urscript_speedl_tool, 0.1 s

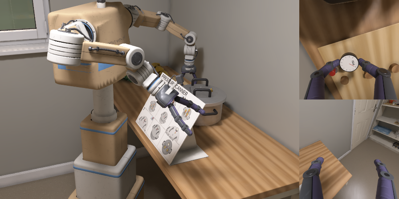R 150 470 900, 75 57 -32, -40 2 -92, 126, tips 0 -75 146, 0 74 147. L 249 733 1870, 0 100 0, -99 0 -10, 42, tips 0 29 145, 0 -29 146. Base. Camera 801, 1 40 91, 100 -1 0

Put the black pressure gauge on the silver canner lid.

speedl(in_tool([0.000, 0.000, 0.000, 0.00, 0.00, 0.00]), a=5) # right
rq_move(0) # right
set_thumb([0.000, 0.000, 0.000]) # right
set_index([0.000, 0.000, 0.000]) # right
speedl(in_tool([0.026, -0.004, -0.203, 0.01, 0.00, 0.04]), a=5) # left
rq_move(202) # left
set_thumb([0.000, 0.000, 0.000]) # left
set_index([0.000, 0.000, 0.000]) # left
set_base([0.000, 0.000, 0.00])
